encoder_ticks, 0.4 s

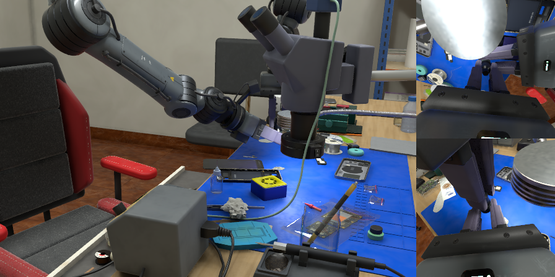R joints 33 18 -100 79 16 -9 -137, 381 135 824, 42 79 -45, 88 -48 0, 23. L joints 80 25 -125 100 -53 -16 -75, 383 139 862, 0 0 -100, -85 -53 -1, 20. Torso joints 549. Base. Camera 946 -873 1160, -59 76 -29, 79 62 2
2419,2256,913,2946,2229,1950,489,23,2960,2328,628,3189,1446,1870,1198,20,549,0,0,2048

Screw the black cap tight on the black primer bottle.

2421,2256,912,2942,2226,1955,489,0,2966,2326,616,3190,1457,1874,1044,0,550,0,0,2048
